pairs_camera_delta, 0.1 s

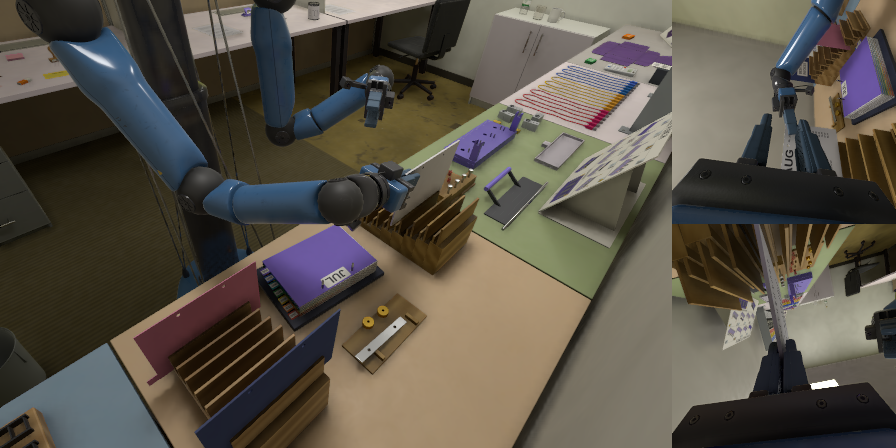R 153 -95 739, 65 -26 71, -71 -55 45, 8. L 85 -258 844, -18 67 -72, -5 73 69, 32. Base. Camera 656, 5 -73 -68

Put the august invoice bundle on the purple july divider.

R: position x=-2 y=-31 z=-41 rotation rx=+0.2 ry=+0.2 rz=-0.2 grip=-8 | L: position x=+0 y=+0 z=+0 | base forward=+0 left=+0 turn_left=+0.0
